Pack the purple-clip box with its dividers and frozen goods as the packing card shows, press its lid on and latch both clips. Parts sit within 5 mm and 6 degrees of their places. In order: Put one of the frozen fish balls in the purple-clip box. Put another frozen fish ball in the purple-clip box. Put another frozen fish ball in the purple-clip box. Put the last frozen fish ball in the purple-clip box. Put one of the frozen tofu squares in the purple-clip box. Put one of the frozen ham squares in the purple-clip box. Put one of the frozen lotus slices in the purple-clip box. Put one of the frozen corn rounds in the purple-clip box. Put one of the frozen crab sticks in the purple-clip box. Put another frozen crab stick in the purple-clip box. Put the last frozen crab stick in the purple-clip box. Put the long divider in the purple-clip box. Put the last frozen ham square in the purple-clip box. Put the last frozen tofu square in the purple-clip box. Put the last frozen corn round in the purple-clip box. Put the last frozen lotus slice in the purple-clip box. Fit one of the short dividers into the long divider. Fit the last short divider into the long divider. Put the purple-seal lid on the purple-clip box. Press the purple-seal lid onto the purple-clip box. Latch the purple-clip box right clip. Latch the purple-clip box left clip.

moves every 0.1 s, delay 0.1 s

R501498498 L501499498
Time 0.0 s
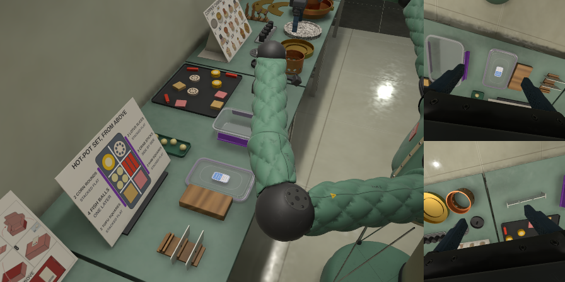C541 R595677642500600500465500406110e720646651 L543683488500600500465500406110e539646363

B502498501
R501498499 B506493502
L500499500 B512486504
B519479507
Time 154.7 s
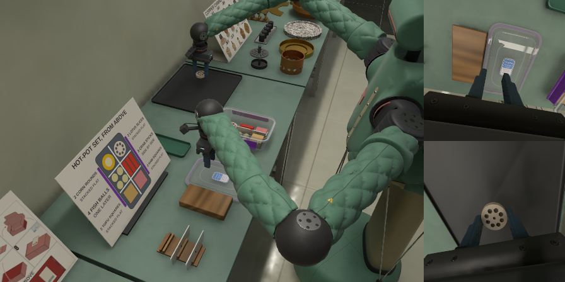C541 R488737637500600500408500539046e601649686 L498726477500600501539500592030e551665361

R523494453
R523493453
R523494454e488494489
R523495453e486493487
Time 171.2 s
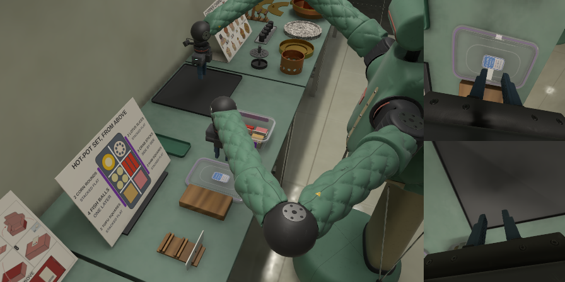C541 R489725616500600500539500592030e596630674 L509731485500600501592500462028e548666365

L487501447e530508474
L488501447
L488500448
L487499449
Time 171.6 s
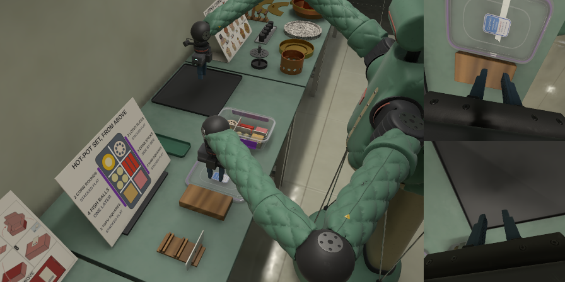C541 R489725616500600500539500592030e596631674 L503732462500600501592500462028e564670351

L487501448
L488501448
L488500449e522503488
L487500448
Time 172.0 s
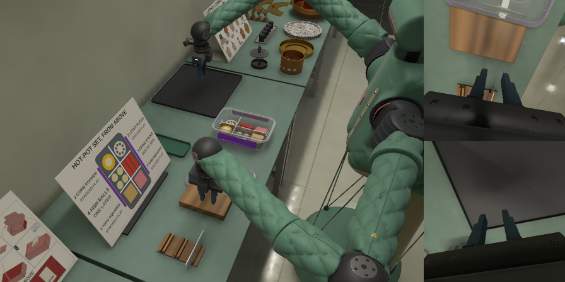C541 R489725616500600500539500592030e596631674 L496733438500600501593500462028e578675341

L487500447
L489502450499501500500
L492506463
L495511478
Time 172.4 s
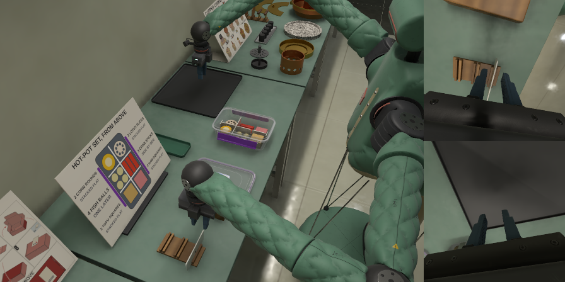C541 R489725616500600500539500592030e596631674 L490734415500600500592500461028e589677335

L498508490
hold
hold
hold
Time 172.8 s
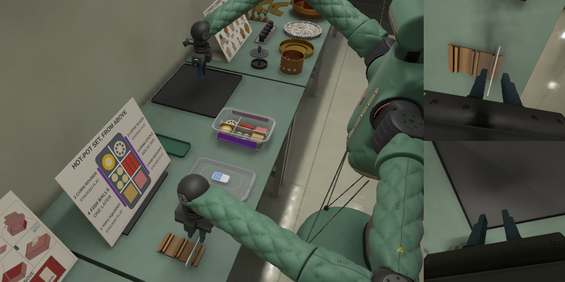C541 R489725616500600500539500592030e596631674 L488738409500600500592500461028e591678334

hold
L501499501
L501499502
L501499503
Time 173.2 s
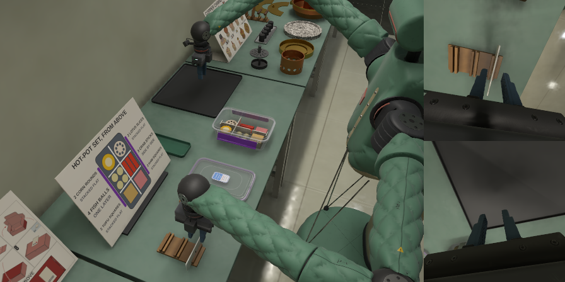C541 R489725616500600500539500592030e596631674 L489738409500600500592500461028e591678334

hold
hold
hold
L502506500
L502514500
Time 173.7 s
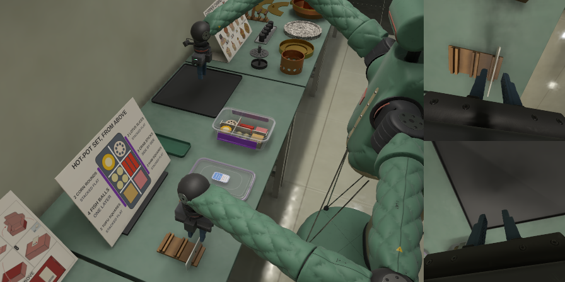C541 R489725616500600500539500592030e596631674 L489738410500600500592500461028e591678335

L501516500
L500512501
L501511501
L502510501
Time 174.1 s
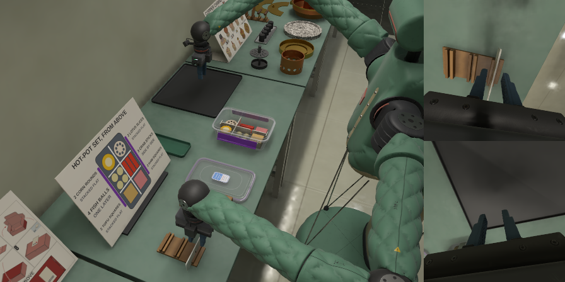C541 R489725616500600500539500592030e596631674 L489745410500600500592500461028e590679335

L502505501
hold
hold
L501498500500500500472
hold
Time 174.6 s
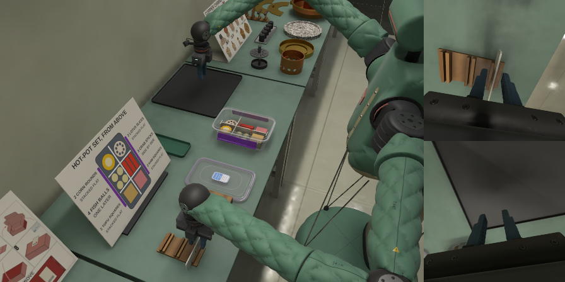C541 R489725616500600500539500592030e596631674 L489748410500600500592500461028e590679335

hold
L501498501
hold
hold
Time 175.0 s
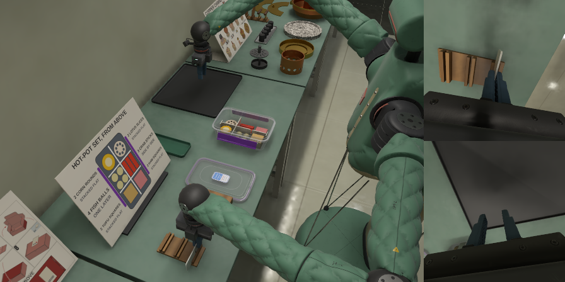C541 R489725616500600500539500592030e596631674 L489748410500600500592500461002e590679335

L501494501
L501487501
L501480500
L501475500
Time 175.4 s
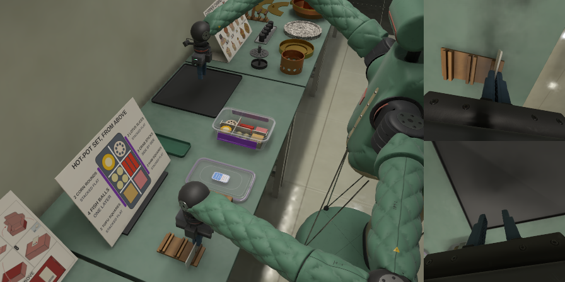C541 R489725616500600500539500592030e596631674 L489745410500600500592500461002e590679335

L503467503
L504457509
L509459520
L514473536e483489509
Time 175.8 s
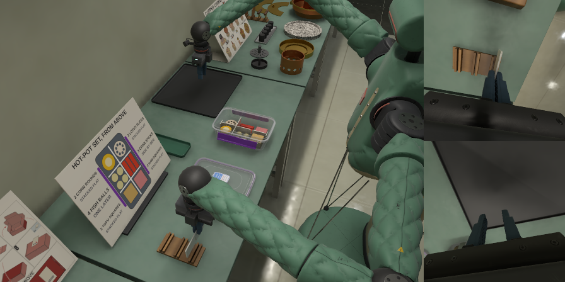C541 R489725616500600500539500592030e596631674 L490730412500600500592500461002e591678335

L518487547
L520493551
L521497552
L520498550501499500500
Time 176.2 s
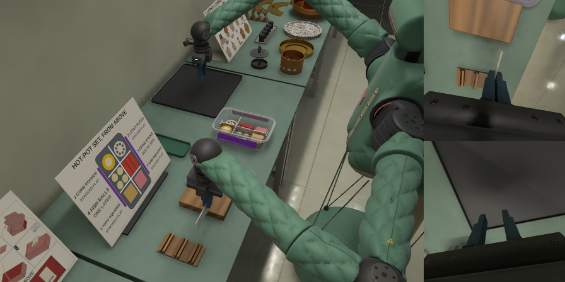C541 R489725616500600500539500592030e596631674 L498725432500600499592500461002e584674338

L520497550
L521497551e468490519
L521498551e465489523
L521497552e463489526
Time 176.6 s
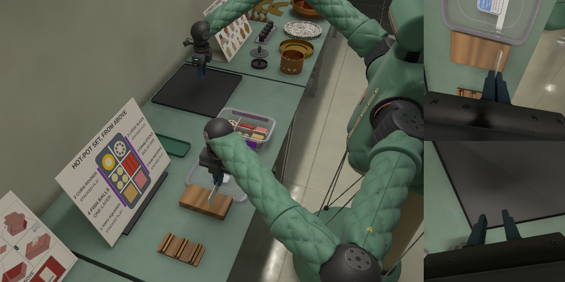C541 R489725616500600500539500592030e596631674 L506725455500600500593500462002e572671345

L520497551e463489528
L520497551
L520497550
L521497551
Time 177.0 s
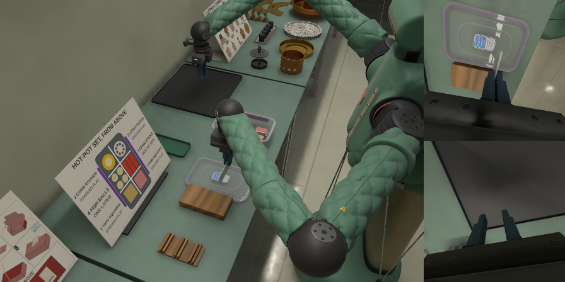C541 R489725616500600500539500592030e596631674 L515724477500600500593500462002e558666356

L521497552e460489542
L520497550e463488542
L520497551e463490546
L520498551e464493549
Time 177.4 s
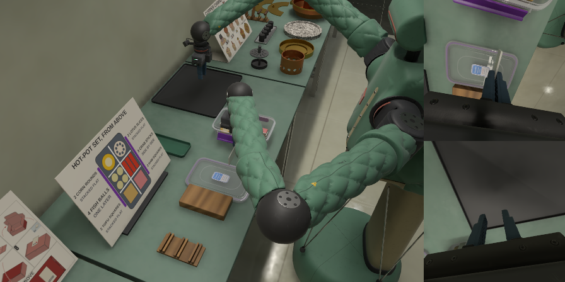C541 R489725616500600500539500592030e596630674 L524723499500600500593500462002e542661372

L521497551e466493551
L521497550e469493552
L521497551e471493555
L520498552e472496557
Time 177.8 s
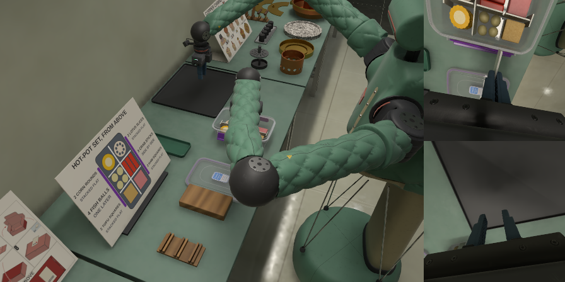C541 R489725616500600500539500592030e596630674 L532723522500600500593500462002e528656393

L520498550e476497557
L520497550e479496558
L518501543e483501549
L512509528e489507534
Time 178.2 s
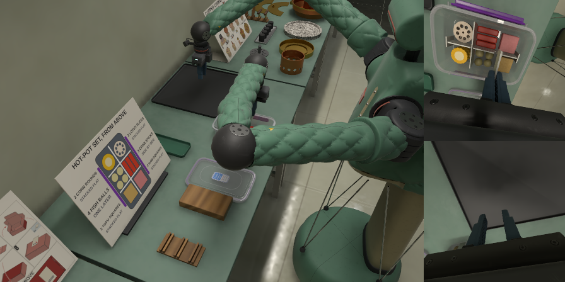C541 R489726616500600500539500592030e596630674 L541723544500600500592500462002e518653419

L507510514
L503504503
hold
hold
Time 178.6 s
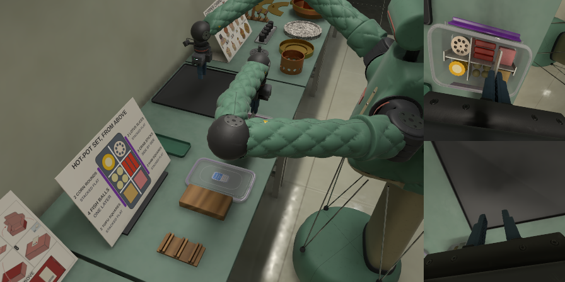C541 R489725616500600500539500592030e596630674 L543726550500600500593500462002e515654428

hold
L500499500
hold
L500499498
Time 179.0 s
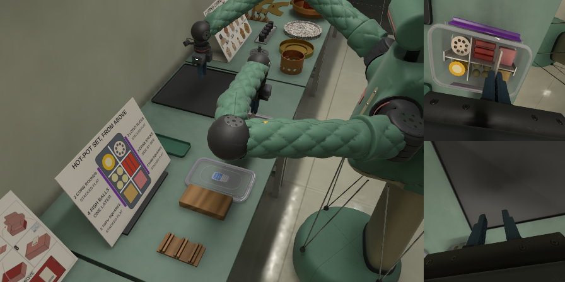C541 R489725617500600500539500592030e596630674 L543726550500600500592500462002e515654428

hold
hold
hold
hold
L501510500499500497500
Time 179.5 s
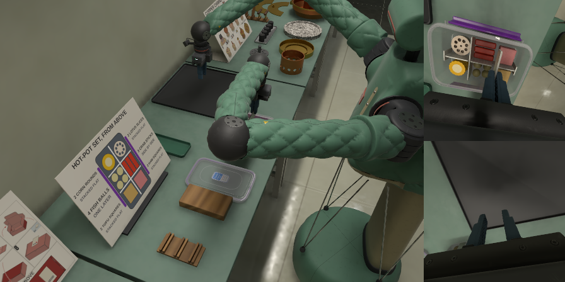C541 R489725617500600500539500592030e596630674 L543726549500600500593500462002e515654428

L501521500498500495500
L500525500498500496500
L500524500499500497500
L501520499
